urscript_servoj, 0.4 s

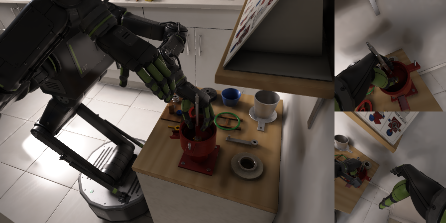R joints 116 54 -75 105 -95 97 -130, 467 -241 393, 0 0 -100, 100 0 0, 96, tips 15 -12 123, 21 106 124, 4 106 125, -13 107 122, -28 104 102. L joints 76 6 -76 90 35 -81 88, 541 -115 161, 10 -28 -95, -99 -5 -9, 24, tips 15 -27 124, 24 -66 126, 6 -67 125, -10 -40 66, -21 -40 59. Torso joints 342. Base. Camera 687 -588 686, -34 66 -68, 92 37 -10
servoj([2.0177, 0.9446, -1.3138, 1.8397, -1.6582, 1.6929, -2.2662]) # right
rq_move(0) # right
set_thumb([0.015, -0.012, 0.123]) # right
set_index([0.021, 0.106, 0.124]) # right
set_middle([0.004, 0.106, 0.125]) # right
set_ring([-0.013, 0.107, 0.122]) # right
set_little([-0.028, 0.104, 0.102]) # right
servoj([1.3307, 0.1017, -1.3316, 1.5664, 0.6177, -1.4170, 1.5275]) # left
rq_move(191) # left
set_thumb([0.015, -0.027, 0.124]) # left
set_index([0.024, -0.066, 0.126]) # left
set_middle([0.006, -0.067, 0.125]) # left
set_ring([-0.010, -0.040, 0.066]) # left
set_little([-0.021, -0.040, 0.059]) # left
set_torso([0.342])
set_base([0.000, 0.000, 0.0000])

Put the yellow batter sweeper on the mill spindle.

servoj([2.0180, 0.9437, -1.3139, 1.8398, -1.6582, 1.6933, -2.2655]) # right
servoj([1.3383, 0.1896, -1.2971, 1.6545, 0.6682, -1.4152, 1.4692]) # left
rq_move(190) # left
set_thumb([0.015, -0.028, 0.124]) # left
set_index([0.024, -0.067, 0.126]) # left
set_ring([-0.010, -0.040, 0.065]) # left
set_base([0.000, 0.000, -0.0001])
